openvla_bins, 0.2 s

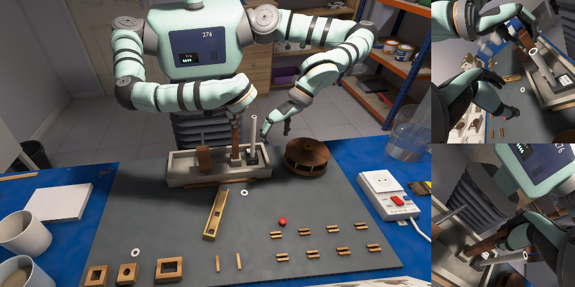R 55 -65 736, 12 69 71, -4 -72 70, 16, tips 8 29 106, 18 57 108, 3 58 109. L 173 -21 674, 7 75 66, 92 -31 25, 56, tips 13 -5 105, 18 -74 105, 4 -73 105. Base. Camera 650, -7 -75 -66

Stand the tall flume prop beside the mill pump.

129 132 131 128 128 128 2 128 128 128 128 128 128 128 128 128 128 128 128 128 128 128 178 128 128 128 128 128 128 128 128 128 128 128 128
